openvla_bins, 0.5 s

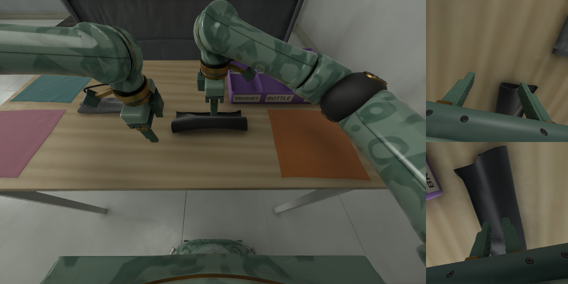R 3 -106 460, -2 54 84, -1 84 -54, 20. L -164 -47 418, 0 44 90, 0 -90 44, 75. Base. Head 0 57. Camera 403, 0 -54 -84

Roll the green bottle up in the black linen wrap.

127 139 136 128 128 128 47 128 128 128 128 128 128 173 128 128 128 128 128
